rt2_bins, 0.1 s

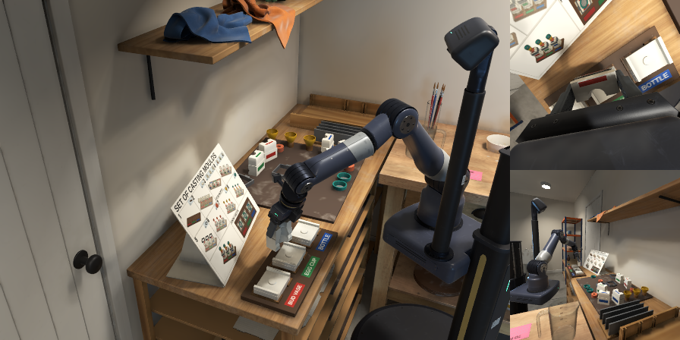R 228 575 142, 35 3 -93, 22 -97 5, 74. Base. Camera -743 1324 1050, 72 -49 -50, -57 -82 -1

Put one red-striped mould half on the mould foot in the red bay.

0 116 145 127 127 128 140 107 128 128 128
